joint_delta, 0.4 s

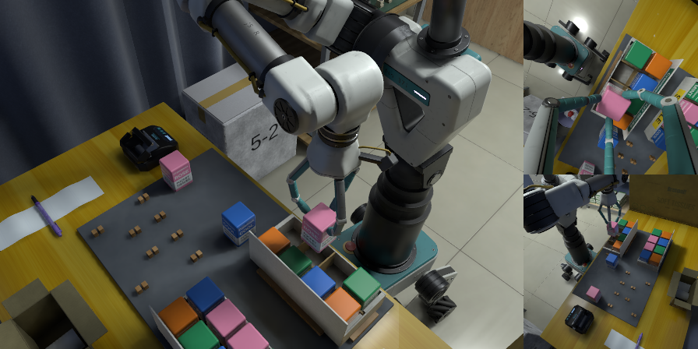R joints 135 14 -100 113 -61 78 -96, 360 79 168, -1 -1 -100, 99 16 -1, 47, tips 0 -25 198, 30 13 199, -28 13 199. Torso joints 186. Base. Camera 708 423 822, -35 -56 -75, -84 54 -1

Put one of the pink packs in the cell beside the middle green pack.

R482493473518460462518485t500503499i493498499m506497499 B500500500
